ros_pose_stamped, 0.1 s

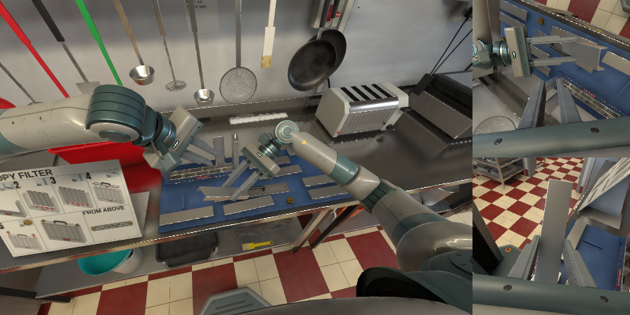R 449 -60 175, -34 77 -54, 92 38 -5, 41. L 478 -16 322, 28 -50 -82, -41 71 -57, 20. Base. Head -12 49. Camera 131 -17 710, 64 -13 -75, -20 -98 0
right_pose: {position: {x: 0.4486, y: -0.0603, z: 0.1753}, orientation: {x: -0.501, y: -0.722, z: -0.247, w: 0.408}}
right_gripper: {position: 0.0415}
left_pose: {position: {x: 0.4776, y: -0.0159, z: 0.3223}, orientation: {x: -0.244, y: 0.922, z: -0.291, w: 0.077}}
left_gripper: {position: 0.0202}
base: {forward: 0.0000, left: 0.0000, turn_left: 0.000}
head: {pan: -0.202, tilt: 0.851}

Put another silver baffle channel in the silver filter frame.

right_pose: {position: {x: 0.5049, y: -0.0835, z: 0.1963}, orientation: {x: -0.430, y: -0.710, z: -0.282, w: 0.480}}
right_gripper: {position: 0.0315}
left_pose: {position: {x: 0.4784, y: -0.0157, z: 0.3219}, orientation: {x: -0.244, y: 0.921, z: -0.293, w: 0.076}}
base: {forward: 0.0001, left: 0.0001, turn_left: 0.000}
head: {pan: -0.199, tilt: 0.851}
